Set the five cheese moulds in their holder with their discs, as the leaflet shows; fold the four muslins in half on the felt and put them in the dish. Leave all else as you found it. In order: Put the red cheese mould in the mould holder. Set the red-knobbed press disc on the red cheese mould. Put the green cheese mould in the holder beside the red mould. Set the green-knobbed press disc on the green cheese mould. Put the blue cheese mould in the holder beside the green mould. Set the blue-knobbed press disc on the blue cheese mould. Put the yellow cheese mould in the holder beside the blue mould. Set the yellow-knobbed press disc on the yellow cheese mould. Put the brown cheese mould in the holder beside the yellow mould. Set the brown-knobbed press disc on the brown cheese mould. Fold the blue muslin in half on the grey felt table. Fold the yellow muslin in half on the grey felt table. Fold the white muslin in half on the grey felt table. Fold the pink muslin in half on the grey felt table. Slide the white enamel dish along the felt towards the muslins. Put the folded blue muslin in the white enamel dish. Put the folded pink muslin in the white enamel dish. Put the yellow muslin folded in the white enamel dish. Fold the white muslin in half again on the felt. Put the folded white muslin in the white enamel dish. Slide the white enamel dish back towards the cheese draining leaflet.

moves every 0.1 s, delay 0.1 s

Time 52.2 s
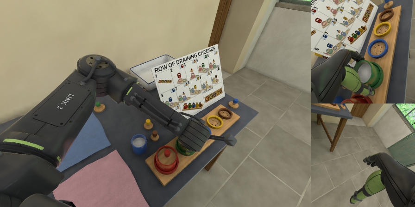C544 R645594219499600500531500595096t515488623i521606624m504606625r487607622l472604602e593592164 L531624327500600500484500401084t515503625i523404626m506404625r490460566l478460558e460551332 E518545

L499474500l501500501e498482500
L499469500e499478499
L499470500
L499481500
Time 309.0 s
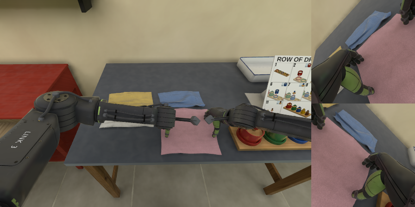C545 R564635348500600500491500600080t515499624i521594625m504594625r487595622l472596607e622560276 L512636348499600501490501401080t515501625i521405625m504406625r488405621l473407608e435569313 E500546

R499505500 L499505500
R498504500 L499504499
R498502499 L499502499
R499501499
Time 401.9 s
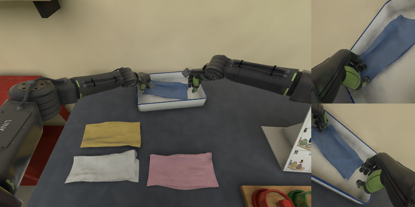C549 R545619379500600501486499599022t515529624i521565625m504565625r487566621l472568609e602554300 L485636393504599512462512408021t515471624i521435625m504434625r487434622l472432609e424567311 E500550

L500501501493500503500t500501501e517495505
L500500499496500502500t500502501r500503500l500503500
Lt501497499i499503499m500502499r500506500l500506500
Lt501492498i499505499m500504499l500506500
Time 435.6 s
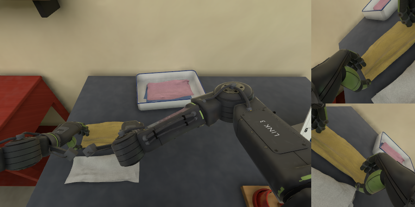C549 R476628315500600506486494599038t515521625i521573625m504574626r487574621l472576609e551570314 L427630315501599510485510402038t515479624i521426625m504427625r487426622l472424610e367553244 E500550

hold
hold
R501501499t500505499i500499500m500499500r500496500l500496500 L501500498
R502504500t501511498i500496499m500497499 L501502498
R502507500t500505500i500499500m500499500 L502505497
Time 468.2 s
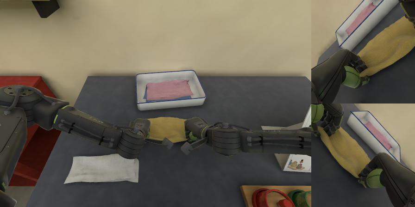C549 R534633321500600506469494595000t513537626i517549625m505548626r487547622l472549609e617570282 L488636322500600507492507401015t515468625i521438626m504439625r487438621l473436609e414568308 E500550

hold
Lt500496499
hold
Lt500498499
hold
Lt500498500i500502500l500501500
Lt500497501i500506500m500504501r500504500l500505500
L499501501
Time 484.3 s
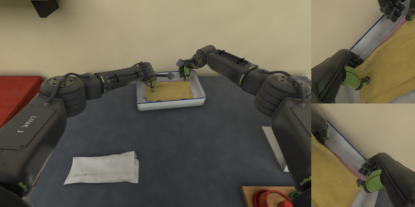C549 R539624404501600501468499595018t515531624i521563625m504563625r487563622l472566609e577563311 L495635394500600505492504400024t515472624i521434625m504434625r487434622l473431610e441566314 E500550

Li500499500r500503500l500504500
Li500498500m500499500r500502500l500503500
L500499498t500503500i500496500m500496500r500497500l500498500
L500499497t500507501i500494501m500493501r500491500l500491500
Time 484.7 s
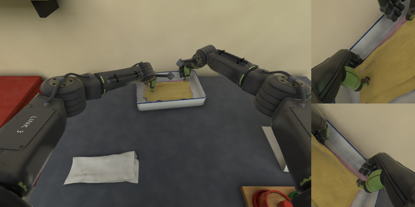C549 R539624404501600501468499595018t515531624i521563625m504563625r487563622l472566609e577563311 L495635394500600504492504400025t515473624i521433625m504433625r487435622l473433610e441566314 E500550

L501499496t500507501i500494501m500493501r500490500l500491500
L500499496t500507501i500496500m500494500l500493499
L500499497m500495500
L500499497t500505500
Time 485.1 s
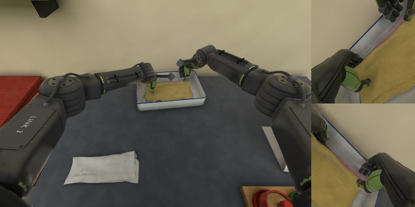C549 R539624404501600501468499595018t515531624i521563625m504563625r487563622l472566609e577563311 L495635393500600505492504400037t515479624i521427626m504427625r487426622l473424610e440566314 E500550

L501500496
hold
hold
L500499498
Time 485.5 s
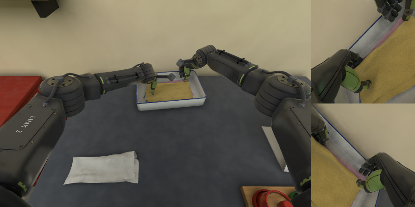C549 R539624404501600501468499595018t515531624i521563625m504563625r487563622l472566609e577563311 L496635392500600504492504400042t515482624i521426625m504424625r487425622l473423609e440566314 E500550

Lm501500500
hold
Lt501503500i500497500m500498500r500498500l500498500
L500499498500499500500t501508500i500494500m500494500r500494500l500494500
L500499498500497500500t501509500m500493500l500496500
L500499497500495500500m500493500l500497500
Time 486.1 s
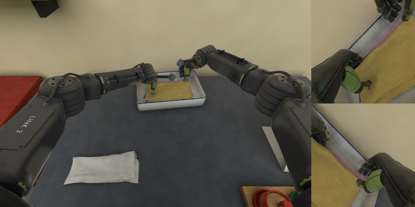C549 R539624404501600501468499595018t515531624i521563625m504563625r487563622l472566609e577563311 L496635392499600504493504400048t515485624i521422625m504422625r487421622l472419609e440566314 E500550

L500500497500495500500t500505500
L501500497500496500500
L501499498500496500500
L501499497500495500500t500499500i500501500r500505500l500504500
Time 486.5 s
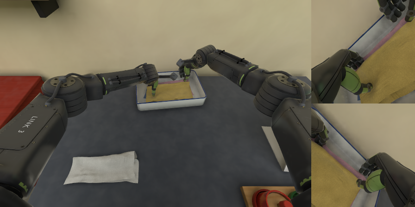C549 R539624404501600501468499595018t515531624i521563625m504563625r487563622l472566609e577563311 L496635391499600504500504400056t515490624i521420625m504417625r487419622l472418609e442566314 E500550

L501499497500495500500t501492500i500503500m500501500
L501500497500497500500t501486499i499506500m500504500l500504500
Lt501483499i499507500m500505500
L499499499t501489499m500505500r500503500l500503500
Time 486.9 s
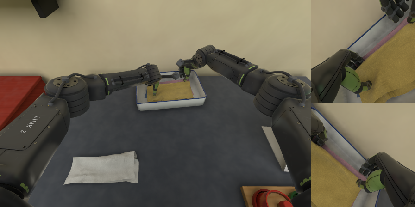C549 R539624404501600501468499595018t515531624i521563625m504563625r487563622l472566609e577563311 L497635391499600504506504400045t515481624i521424625m504419625r487424622l472422609e443566314 E500550

Lt500495500i500504500m500504500r500505500l500505500
Lm500504500r500506500l500506500
Lt500501501m500503500r500505500l500505500
Lt500502501i500501500m500503500r500504500l500504500
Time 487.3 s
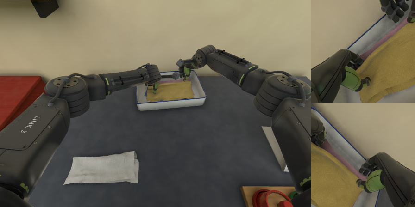C549 R539624404501600501468499595018t515531624i521563625m504563625r487563622l472566609e577563311 L497635391499600504506504400032t515474623i521429625m504424625r487429622l472427609e443566314 E500550

R499497497 L499497499r500503500l500503500
R499494496 L499494499i500501500m500502500r500503500l500503500
R500490495 L499489499e501492502
R501487492 L499484500t500504500i500497500m499500500r500496500l500494500
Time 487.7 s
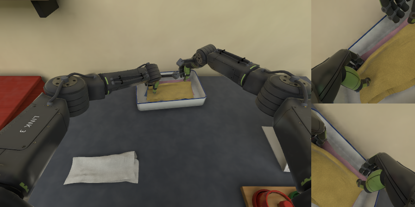C549 R538623403500600501468499595018t515531624i521563625m504563625r487563622l472566609e578563311 L497633391499600504506504400032t515476624i521430625m505427625r487433622l472431609e443565314 E500550

R501487490 L499480499500501500500t500511500i500489500m499492500r500487500l501488500
R501489488499501500500 L498479498499502500500
R501491487 L497480497499503500500m500494500r500491499l501493500
R502492486500501500500 L496481496499504500500l500496500
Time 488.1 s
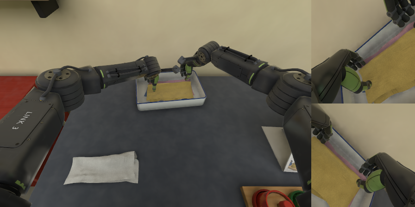C549 R539618399501600501469499595018t515531624i521563625m504563625r487563622l472566609e583560310 L496626391499600503504503400050t515485624i521421625m504420625r487422622l473420609e441561315 E500550

R502493485500502500500 L495482493499504500500
R503494484 L496484489498504500500r500499500
R504495484500501500500 L496486487499503500500
R503497486500501500500 L497490487499502500500
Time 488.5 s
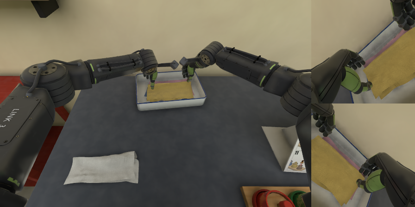C549 R541616393501600501471499596018t515531624i521563625m504563625r487563622l472566609e590558307 L495619388499600501498501400052t515487624i521419625m504420625r487419621l473418609e436557315 E500550

R502498490 L498493490499502500500
R500499495
hold
hold
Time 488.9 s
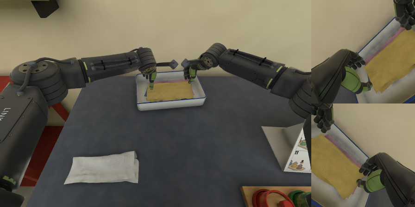C549 R542616390501600501472499596018t515531624i521563625m504563625r487563622l472566609e594558305 L494616385499600501496501400052t515487624i521419625m504420625r487419621l473418609e432555315 E500550

hold
hold
hold
B493500500
B479500500
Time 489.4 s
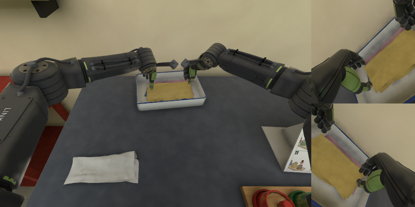C549 R542616390501600501472499596018t515531624i521563625m504563625r487563622l472566609e594558305 L494617385499600500496500400052t515487624i521419625m504420625r487419621l473418609e432555315 E500550

B463500500
B453500500
B452500500
B459500500
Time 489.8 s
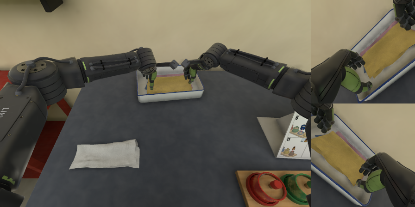C549 R542615389501600501472499596018t515531624i521563625m504563625r487563622l472566609e595557307 L494616384499600501496501400052t515487624i521419625m504420625r487419621l473417609e431555317 E500550

B475500500
hold
hold
hold
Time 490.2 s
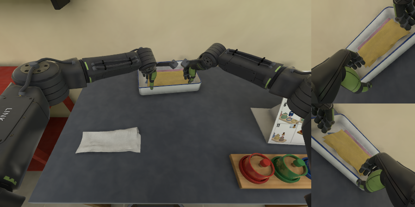C549 R542615392501600501472499596018t515531624i521563625m504563625r487563622l472566609e593558307 L494616386499600501496501400052t515487624i521419625m504420625r487419621l473417609e433556317 E500550

hold
R500494493
hold
hold
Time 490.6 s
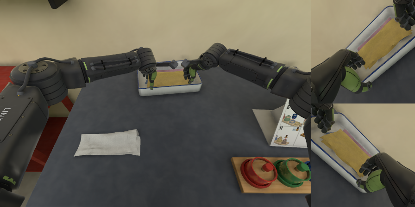C549 R542615390501600501472499596018t515531624i521563625m504563625r487563622l472566609e594558305 L494616384499600501496501400052t515487624i521419625m504420625r487419621l473417609e432555314 E500550

hold
hold
hold
R492497492t500490500i500510500m500510500r500510500l500510500 L491498493t500499500i500501500m500501500r500501500l500501500
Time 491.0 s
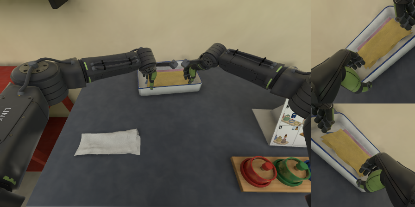C549 R542616390501600501472499596018t515531624i521563625m504563625r487563622l472566609e594558305 L494617385499600500496500400052t515487624i521419625m504420625r487419621l473417609e432555314 E500550

R484497485500501500500t500484500i500516500m500514500r500513500l500515501 L482497486500501500500
R474497478500502500500m500514500l500514500 L473497479500502500500
R467497474500502500500r500509500 L466497475500502500500
R465498471500502500500 L463498473500502500500
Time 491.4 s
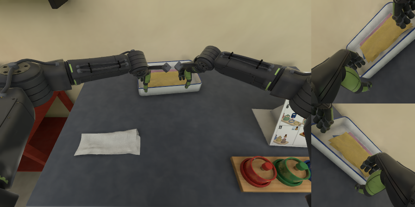C549 R534615384501600501474499596046t515516624i521578625m504577625r487576622l472580609e594558305 L486616378499600501494501400051t515486624i521420625m504421625r487420621l473418609e423555313 E500550

R465499470500502500500 L463499472500502500500e458496482
R466499470500502500500t500499500 L464500471499502500500e460494480
R466499470e487498507 L466499471499502500500
R467500470499501500500 L466500471499502500500
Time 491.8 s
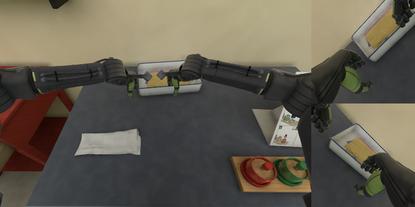C549 R519615372501600502477499597050t515514624i521579625m504579625r487580622l472582609e591558306 L471616367499600501491501400051t515486624i521420625m504421625r487420621l473418609e405553305 E500550

R467499470 L466500471
R468500470 L466501471500501500500
R468501470500501500500 L467502470500501500500
R468502470 L468503469
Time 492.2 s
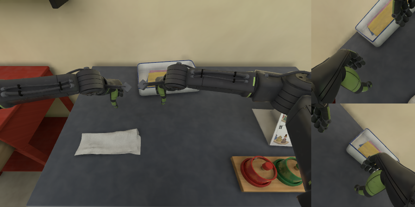C549 R505615359501600501478499597050t515514624i521579625m504579625r487580622l472582609e585559310 L456616354499600501489501401051t515486624i521420625m504421625r487420621l473418609e390553293 E500550

R468502469e474502508 L468504469499501500500
R469503469 L468504469
R470504469 L469504469500501500500
R471505468 L470505469500502500500
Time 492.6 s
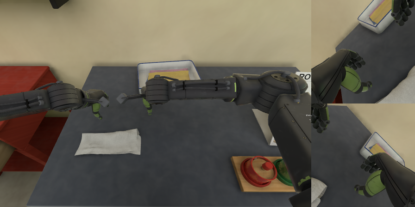C549 R491617346501600501479499598050t515514624i521579625m504579625r487580622l472582609e574561313 L442618341499600501488500401051t515486624i521420625m504421625r487420621l473418609e377553278 E500550

R472506468 L471506469
R473508468 L472509468
R474510469e470508501 L474511468500501500500
R480510474 L480510474
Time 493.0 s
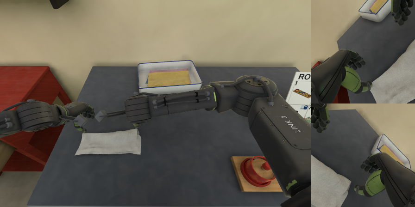C549 R478620333501600501478499598050t515514624i521579625m504579625r487580622l472582609e562565315 L429622328499600501486501401051t515486624i521420625m504421625r487420621l473418609e369553259 E500550

R486507482500501500500 L486507482
R494504490 L494504490
hold
L501499499
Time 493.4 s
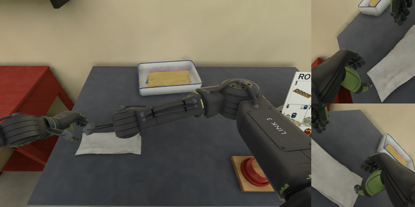C549 R473623327501600501479499598050t515514624i521579625m504579625r487580622l472582609e554568315 L424625321500600501485501401051t515486624i521420625m504421625r487420621l473418609e367552248 E500550

R501499500
hold
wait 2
R502499500 L502498500
hold
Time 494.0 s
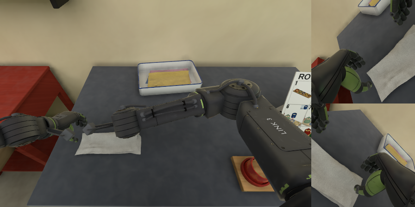C549 R473623327501600501479499598050t515514624i521579625m504579625r487580622l472582609e554568314 L424625321500600501485501401051t515486624i521420625m504421625r487420621l473418609e367552248 E500550

hold
hold
R500499501502500501500t500502500i500499500r500495500l500495500 L502499502501501500500t500495500i500505500m500505500r500505500l500505500
R500499503503500501500t500509500i500496500m500498500 L503500505503501500500
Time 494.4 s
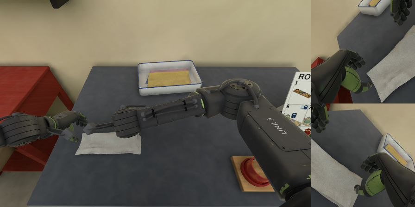C549 R473623327501600501479499598050t515514624i521579625m504579625r487580622l472582609e554568314 L424625321499600501486501401051t515486624i521420625m504421625r487420621l473418609e367552248 E500550

R500501505505500501500t500502500i500499500m500499500 L503501509505500500500
R500502507507500502500t500509499i500495500m500497500 L503502510507500499500t500495500i500502500m500501500
R500503506508500502500t499500500i500498500m500497500 L503503510508500499500t500501500i501500500
R500504504508500502500t500506500i500497500m500499500 L502504507508500499500t500494499i500503500m500502500
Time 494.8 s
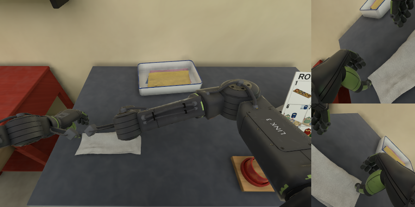C549 R472624330499600508479492597043t515519624i521577625m504578625r487575622l472577609e554569314 L425626325500600507485507401041t515481624i521425625m504425625r487425621l473423609e367553250 E500550

R500505502508500502500t500497500m500498500 L502505505507500499500t499501500i500501500m500500501
R501507500507500501500t500498500 L502507503507500499500
R501512499505500501500e496506498 L502510501505500499500i500499500m500499500
R501516499i500501500e497506498 L502513499503500499500t500501500
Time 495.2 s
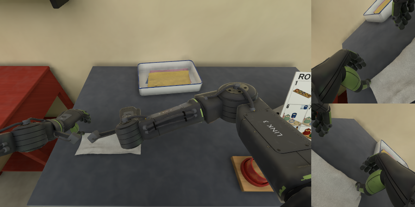C549 R472627332497598520480480596038t515521624i521574625m504575625r487575622l472577609e554571314 L425629329502598518485518403038t515479624i521427625m504426626r487425621l473423609e368555251 E500550

R501516499 L501513499
R500513499 L500511499
R500507499 L501505499
R501501499
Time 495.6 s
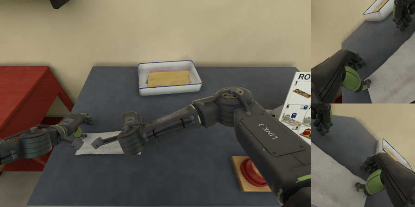C549 R472634332497598522480478595039t515520624i521575625m504574625r487575622l472577609e553574312 L425634329502598521485521403040t515480624i521426625m504425625r487425621l473423609e368557252 E500550

hold
hold
Rt500499500 Lt501501500
hold
Lt501502501
R501499500t501499501
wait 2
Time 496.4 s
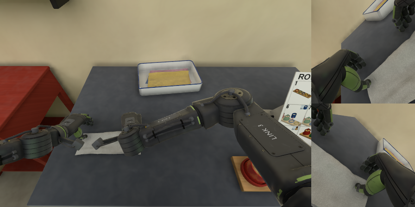C549 R472634332497598522480478595041t515519624i521575625m504574625r487575622l472577609e553575312 L426635329502598521485521403039t514480625i521426625m504425625r487425621l473423609e368557253 E500550

hold
R501501500 L501501500t502502500
R501502500 L501502501t502503500
R501502501t500501499 L500502501
R501502502 L500502503
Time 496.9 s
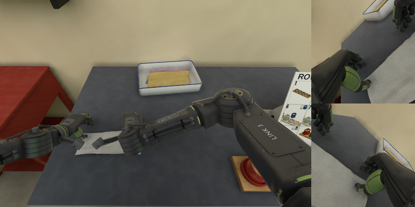C549 R472634332497598522480478595041t515519625i521575625m504574625r487575622l472577609e553575313 L425635330502598521485521403040t514481624i521426625m504425625r487425621l473423609e368557253 E500550

R501502504 L501502504e501500505
R501502504500500500500 L501503504e501499506
R502502505t500502500 L500503505t502499500
R502502506t500503500 L500503506t502497500
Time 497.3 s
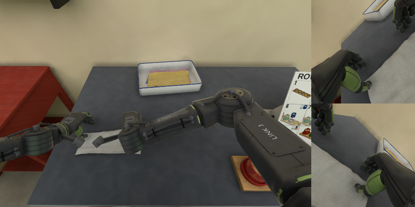C549 R472634333497598521479479596042t515517624i521575625m504574625r487575622l472577609e553574313 L426634331502598520485520403044t515485624i521426625m504425625r487425621l473423609e368556255 E500550

R501502507 L500503507t502496500
R501502507t499504500 L500503508t502494500
R502502507t499506500 L500503508t501493500
R502502508 L500503508t501492500
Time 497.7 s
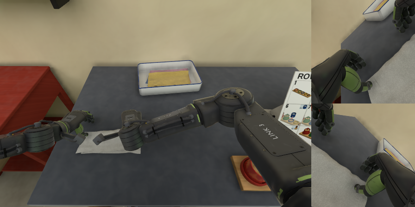C549 R472634335496598521479479596043t515516624i521575625m504574625r487575622l472577609e553574313 L426634333503598520485520403045t516485625i521426625m504425625r487425621l473423609e369556257 E500550

R502502509t499507500 L500503509t501492500
R502502509 L500503509t500492500
R502502509 L500503510
R502502509 L499503511t500491499
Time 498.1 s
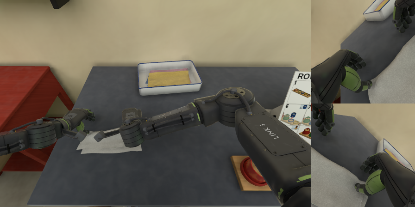C549 R472634338497598521479479596040t515519625i521575625m504574625r487575622l472577609e554574314 L426635336503598520485520403042t516483625i521426625m504425625r487425621l473423609e369557259 E500550

R502502510 L500502511
R502502510e499496501 L500501511t499495499
R502502511t500505499 L501501511t499497499
R502502511 L501500510t499499500
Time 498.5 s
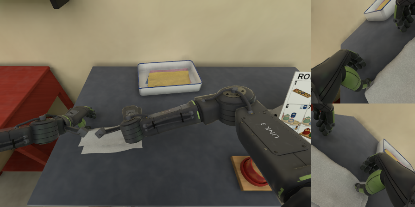C549 R472634341496598521480479596040t515519625i521575625m504574625r487575622l472577609e554573313 L425635340502598520485520403035t516476624i521426625m504425625r487425621l473423609e370557261 E500550

R502502508t500506499 L501499507t499503500
R502502506 L501499506t499504500
R502502504 L500500503t499504500
hold
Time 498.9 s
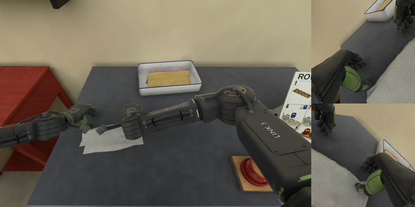C549 R472635344496598521479479596040t515519624i521575625m504574625r487575622l472577609e554573314 L426635343503598521485521403039t515480624i521426625m504425625r487425621l473423609e371558263 E500550

Lt499502501
hold
R502501501 L500500500
R502499501 L500497500
R502495501 L500494499
R501490500t499502500 L500489499
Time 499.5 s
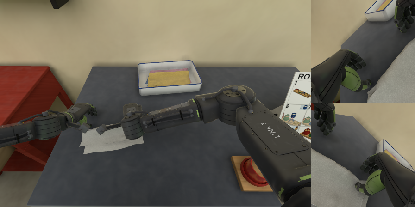C549 R472635344497598521480479596037t515522624i521575625m504574625r487575622l472577609e554573313 L426635343503598520485521403041t515481625i521426625m504425625r487425621l473423609e371558263 E500550

R501487498t500498500 L501485498t500499500
R501486497t500496500 L501485495
R501487496 L501487491
R501488493 L501489487
